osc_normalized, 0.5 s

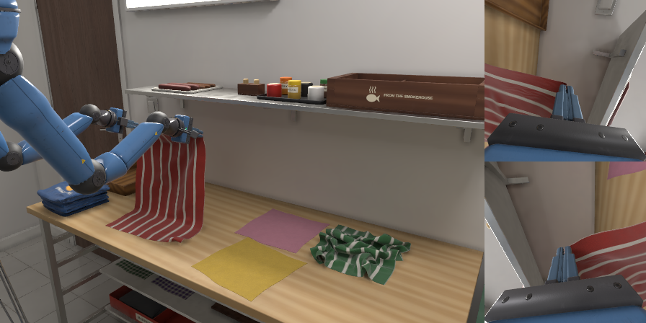R 784 -174 379, 93 1 -36, -36 -2 -93, 2. L 781 167 377, 93 0 -37, 37 -1 93, 2. Base. Camera -344 -1095 724, 80 52 -30, 54 -84 -2

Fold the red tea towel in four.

[0.345, 0.002, -0.364, 0.000, 0.000, 0.000, 0.88, 0.344, 0.004, -0.364, 0.000, 0.000, 0.000, 1.00, 0.000, 0.000, 0.000]
